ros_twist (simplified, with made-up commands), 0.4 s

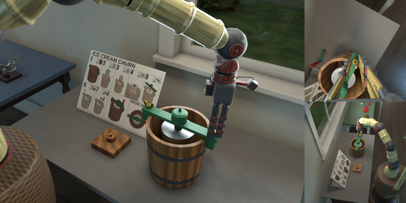R 462 -561 266, 1 0 -100, -91 -42 0, 26. Base. Camera -210 -704 809, 73 40 -56, 49 -87 2

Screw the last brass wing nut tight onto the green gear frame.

twist: {linear: {x: 0.001, y: 0.003, z: 0.000}, angular: {x: 0.00, y: 0.00, z: 0.00}}
gripper: {position: 0.000}
cmd_vel: {linear: {x: 0.000, y: 0.000}, angular: {z: 0.000}}
